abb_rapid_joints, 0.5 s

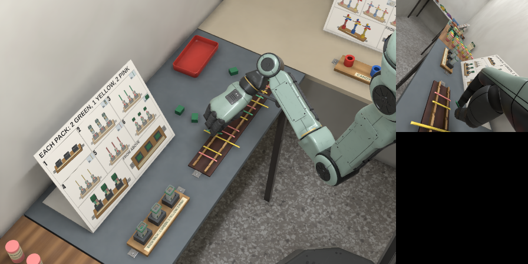R joints 33 9 104 53 -101 -86, 541 -92 82, 31 12 -94, 39 89 24, 0, tips 19 46 148, 22 67 149, 8 53 83, -14 49 73. Torso joints 676. Base. Camera 132 928 1449, 26 -57 -78, -90 -43 1
MoveAbsJ [33.4,9.1,104.1,53.4,-100.9,-85.7], vmax, fine, tool0;
g_MoveTo 0.0;
Set_thumb [18.9,46.5,148.1];
Set_index [21.9,66.8,149.3];
Set_middle [8.2,52.6,82.8];
Set_ring [-13.5,49.5,73.2];
Set_torso [675.8];
Set_base [0.0,0.0,0.0];

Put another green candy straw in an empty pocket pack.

MoveAbsJ [22.4,13.3,102.2,51.5,-101.5,-58.2], vmax, fine, tool0;
g_MoveTo 0.3;
Set_thumb [19.0,48.5,148.1];
Set_index [21.9,64.8,149.3];
Set_middle [8.1,52.4,83.2];
Set_ring [-13.6,49.5,73.2];
